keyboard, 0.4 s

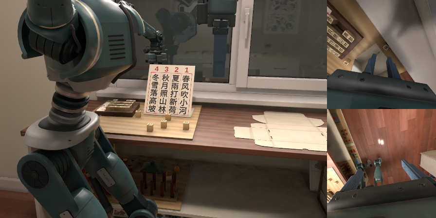R 108 86 591, 0 100 0, -17 0 -99, 110. L -40 302 1662, 1 100 -6, 88 2 48, 30. Base. Camera 478, 0 28 96, 100 0 0

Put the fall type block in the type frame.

L> d18 f80 s4 k1 e23 l2
